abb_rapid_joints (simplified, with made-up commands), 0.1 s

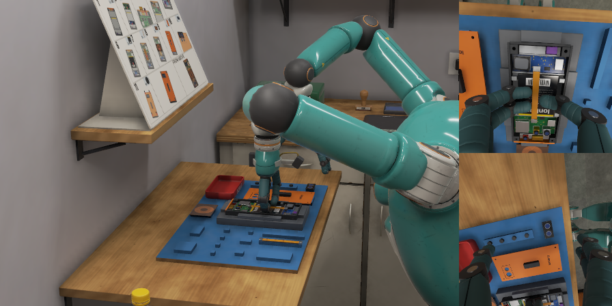R joints -25 146 69 117 -57 75 77, 386 -145 981, 0 0 -100, -99 17 0, 126, tips 0 -75 146, 12 74 147, -12 74 147. L joints 139 54 -99 113 -67 72 171, 426 52 935, 0 -1 -100, 0 100 -1, 10, tips 0 14 129, 12 -13 131, -12 -13 131. Torso joints 393. Base. Camera 89 1681 1602, 24 -92 -30, -97 -25 -2
T_ROB_R: MoveAbsJ [-24.5,146.2,68.9,117.1,-56.6,75.3,77.3], v10, fine, tool0;
T_ROB_R: g_MoveTo 126.1;
T_ROB_R: Set_thumb [0.0,-74.9,145.6];
T_ROB_R: Set_index [11.5,73.7,146.7];
T_ROB_R: Set_middle [-11.5,73.7,146.7];
T_ROB_L: MoveAbsJ [139.2,53.9,-99.4,113.0,-67.1,72.0,171.3], v10, fine, tool0;
T_ROB_L: g_MoveTo 10.4;
T_ROB_L: Set_thumb [0.0,14.3,129.3];
T_ROB_L: Set_index [11.5,-13.4,130.8];
T_ROB_L: Set_middle [-11.5,-13.2,130.8];
Set_torso [393.0];
Set_base [0.0,0.0,0.0];

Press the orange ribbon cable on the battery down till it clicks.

T_ROB_R: Set_index [11.5,73.6,146.8];
T_ROB_R: Set_middle [-11.5,73.6,146.8];
T_ROB_L: MoveAbsJ [139.3,53.7,-99.2,112.9,-67.0,72.0,171.4], v20, fine, tool0;
T_ROB_L: g_MoveTo 12.0;
T_ROB_L: Set_thumb [0.0,15.0,129.4];
T_ROB_L: Set_index [11.5,-14.2,130.8];
T_ROB_L: Set_middle [-11.5,-14.1,130.8];
